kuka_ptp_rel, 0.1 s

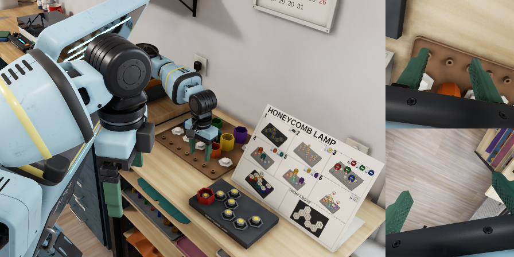R joints 11 140 53 98 -35 105 -134, 350 -254 500, 0 0 -100, 0 100 0, 110. L joints 116 76 -100 120 87 -82 102, 405 377 94, 0 -1 -100, -85 52 -1, 56. Torso joints 431. Base. Camera 509 -712 927, -10 83 -55, 99 15 4

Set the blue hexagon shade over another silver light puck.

L: PTP_REL {A1 -0.45, A2 3.19, A3 0.55, A4 -0.83, A5 0.04, A6 -0.02, A7 -2.95}
